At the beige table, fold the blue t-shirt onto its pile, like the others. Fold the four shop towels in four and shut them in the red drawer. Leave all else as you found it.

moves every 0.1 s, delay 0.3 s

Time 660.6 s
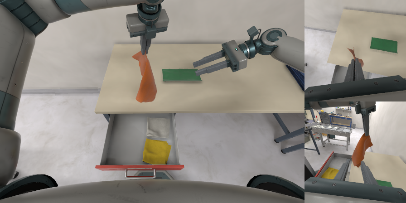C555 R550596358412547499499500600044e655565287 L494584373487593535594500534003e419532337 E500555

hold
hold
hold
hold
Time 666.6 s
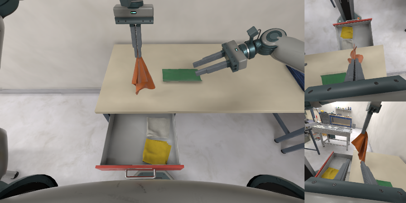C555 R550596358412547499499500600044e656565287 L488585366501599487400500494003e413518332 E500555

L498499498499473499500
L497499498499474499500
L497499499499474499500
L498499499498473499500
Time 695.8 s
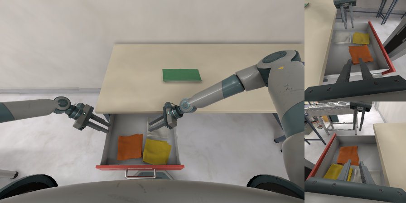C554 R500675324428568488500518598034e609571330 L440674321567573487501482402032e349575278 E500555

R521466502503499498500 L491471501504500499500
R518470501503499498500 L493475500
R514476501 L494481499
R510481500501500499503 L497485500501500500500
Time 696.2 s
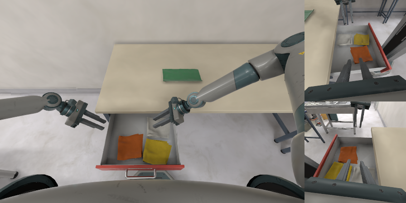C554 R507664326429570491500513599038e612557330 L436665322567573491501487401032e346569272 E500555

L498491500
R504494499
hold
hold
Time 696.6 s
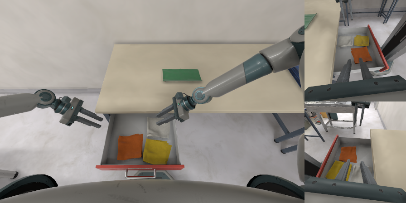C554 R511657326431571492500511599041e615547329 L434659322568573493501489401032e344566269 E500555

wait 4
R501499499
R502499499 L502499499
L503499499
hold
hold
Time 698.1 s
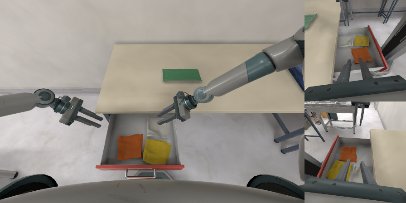C554 R512656326431572492500511599041e616545328 L434658322568573493501489401032e343566268 E500555

R510485527504485491500e497489501 L508495489505515506500e504495514
R512484533506483489500e499494500 L510494486505517508504
R513483536507481488500e498498501 L512495484506519508500
R514484539508481487500e495504503 L513495483506520509504
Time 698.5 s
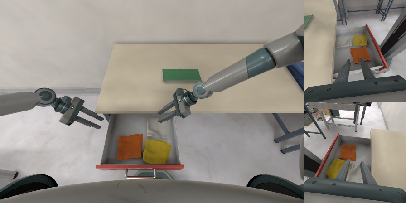C554 R513654330434574489494509599041e615542328 L435658321565575490495492400038e344566269 E500555

R514486539508480486500e487501507 L513496483506520509500
R513488540508480486500e478497511 L513497483506520509503
R512490539508481487500 L514498483506520508500
R511492539509481487500 L514499483506520508504
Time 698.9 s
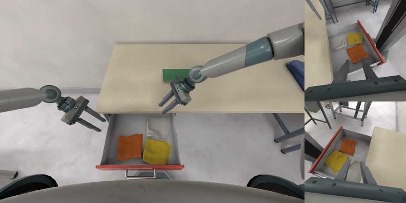C554 R516649340446582483475504597041e615540328 L438656316557581483476497403046e345564274 E500555

R511495539510481488500 L515499482506519507500
R511497539510481488500 L515499481507519507504
R511499540510481487500 L516501480507519507500
R510500540511481487503e468503512 L517503480506519508504
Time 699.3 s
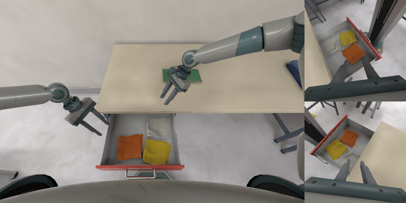C554 R520646353462590480456501590041e608539331 L442656311545587478457499410053e348564281 E500555

R510501540512481486500 L518504480506519508500
R510502540512481486500 L519505480506519507504
R509502541512481487500 L519506480506519507500e525506535
R509502540513482487500 L520508480506519506504e528507536
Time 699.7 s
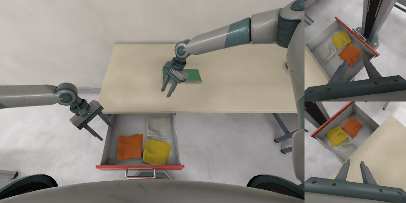C554 R523646365478596484439499579042e599537335 L446656306533591476439501420061e352565288 E500555

R508503540513482488500e472504507 L519509480506519506500
R508504540514481489500e479511506 L520510480507519506504
R508505540514481491500 L519510479507519505500
R508506539514481492500 L519511479507519504503
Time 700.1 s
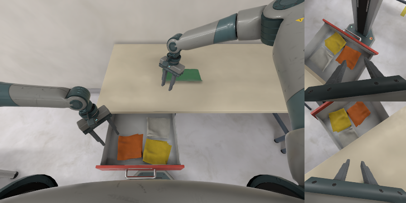C555 R525647377494600493424500565044e589537338 L452658300522595476425501434069e359567298 E500555

R508507539514481494500 L518513480507519503500
R507507539514480494500 L517515480506520503500
R506510538514480495500e494518503 L517519481507520503500
R505513538514480496500e498523502 L517522481507521502505
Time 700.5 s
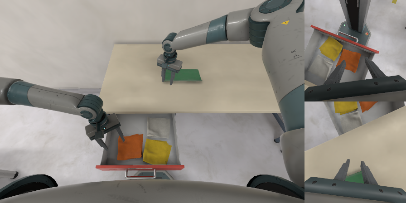C555 R527649390504600507413500549044e584540339 L458662294512597480413500451076e369571308 E500555

R506517537513479496500e500525501 L517527481507521502500
R506518537513479497500e502527501 L517529481506521502500
R505518534513481498500 L515529482506519501500
R504517530512483498500e507531498 L513527484505517501500
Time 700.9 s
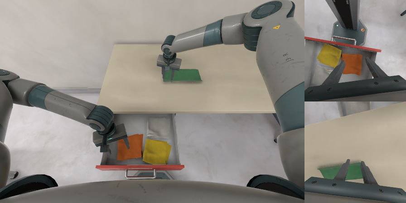C555 R529652402507597522404500529044e582544340 L463668288505599485405500470081e380578316 E500555

R503514523509486499500 L510522487504513500500
R502510516507490499500 L507516491503510500503
R502505510505494500500 L505510494502506500500
R501503504
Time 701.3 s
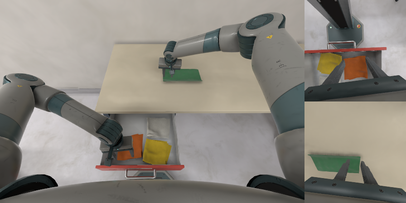C555 R530658413503594535400500509044e583551340 L467677283501600491400500491081e391588319 E500555

hold
hold
L500499499
hold
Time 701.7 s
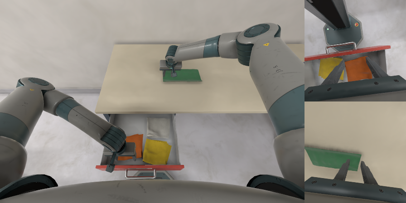C555 R531661417500591541400500500044e584556339 L469681281500600493400500500084e395592320 E500555

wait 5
L499500499
hold
hold
hold
hold
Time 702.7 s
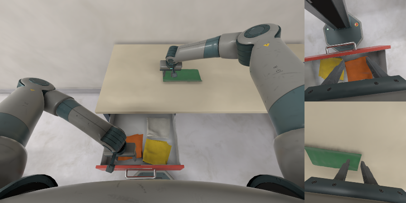C555 R531661418500591541400500500044e585556339 L469681281500600493400500500084e395593320 E500555

L501502499
L501506499
L501512498
L500517498e502508498
L500523498e502511496
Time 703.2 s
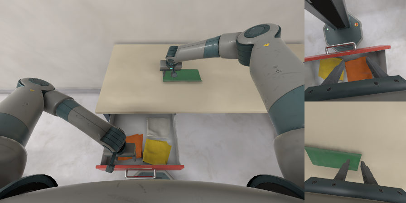C555 R531661418500591541400500500044e585556339 L469682281500600493400500500084e395593320 E500555

L500528498e502513495
L500531498e502515493
L500533498e502516492
L500534498e502517491
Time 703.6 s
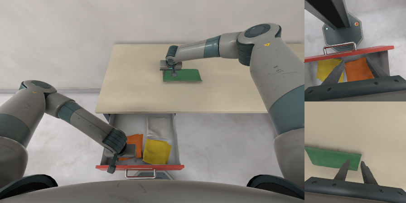C555 R531661418500591541400500500044e585556339 L469687281500600493400500500084e395595319 E500555

L500535498501500500500e503518491
L500534498e504518491
L500533499502500500500
L501528505503500500500e499518487
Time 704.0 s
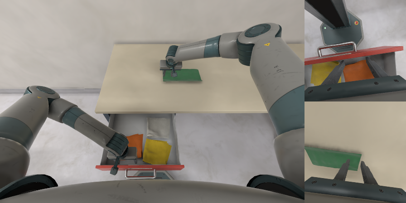C555 R531661418500591541400500500044e585556339 L469697280500600493400500500084e396600316 E500555

L500522512504500500500e494516485
L500514520506500500500
L499507526507500500500
L499502531507500500500
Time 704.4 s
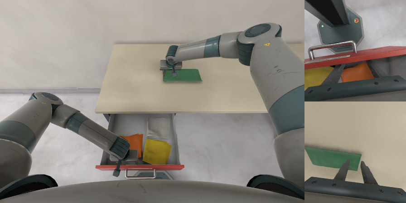C555 R531661418500591541400500500044e585556339 L469707281500600495400500500084e397606313 E500555

R500499499 L498500533507500500497
L498499534507500500500
L498499534508500500500e498491505
L498499534508500500500e499491506
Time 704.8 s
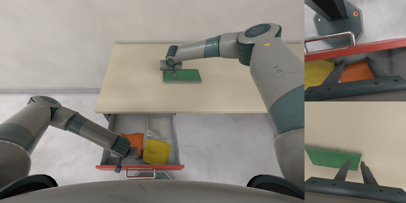C555 R531661418500591541400500500044e585556339 L468710289500600501400500500084e396608311 E500555

L499499533507500500500e499491506
L499499533507500500500e499492505
L499499533507500500503e499492505
L499498530507500500500e499493504
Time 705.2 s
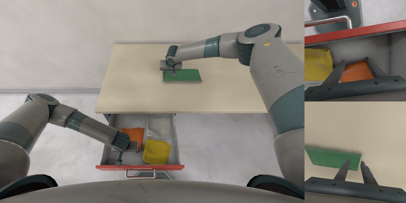C555 R531661418500591541400500500044e585556339 L468710299499600509400500500081e395606312 E500555

L498498526506500500500e499493504
L499498521505500500497
L499499515
L500499509
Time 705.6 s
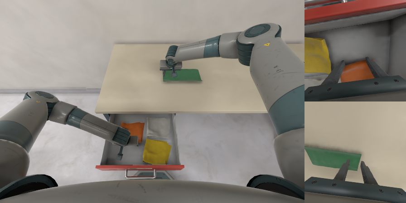C555 R531661418500591541400500500044e585556339 L467710309500599516400500500084e394603313 E500555

hold
hold
hold
L500499499501500500503
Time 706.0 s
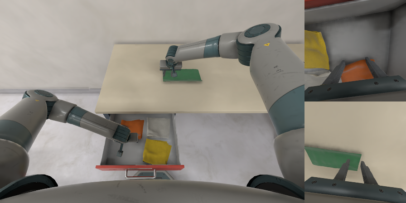C555 R531661418500591541400500500044e585556339 L467710314500598519400500500081e394602314 E500555

hold
hold
L500500499500500500497
hold
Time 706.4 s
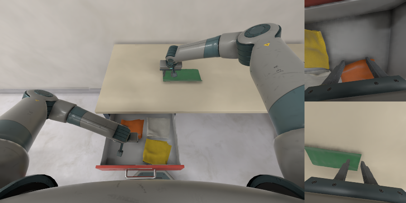C555 R531661418500591541400500500044e585556339 L467710314500598519400500500084e394602314 E500555

hold
hold
L500499503501500500500
L500499508502500500500
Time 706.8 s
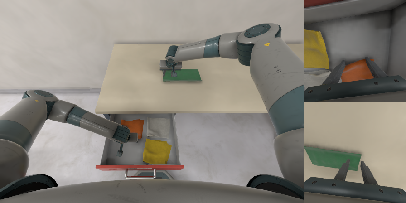C555 R531661418500591541400500500044e585556339 L467710314500598519400500500081e394602314 E500555

L500498515503500500500
L499498521504500500503
L499498525505500500500e501495504
L499499527506500499497e501495504
L499499528506500499500e502494505
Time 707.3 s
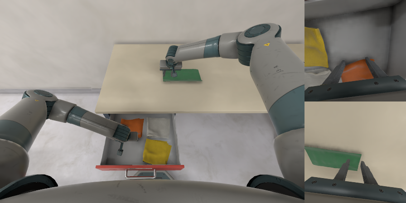C555 R531661418500591541400500500044e585556339 L467710317500598521400500500083e394602314 E500555

L499498527506500500500
L499498523505500500500
L500498518504500500500
L500499511
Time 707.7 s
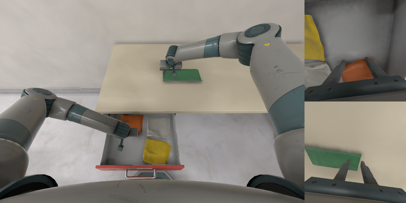C555 R531661418500591541400500500044e585556339 L466709325500596527400500500081e394601315 E500555

L500499505502500500503
hold
hold
L500499499500500500497
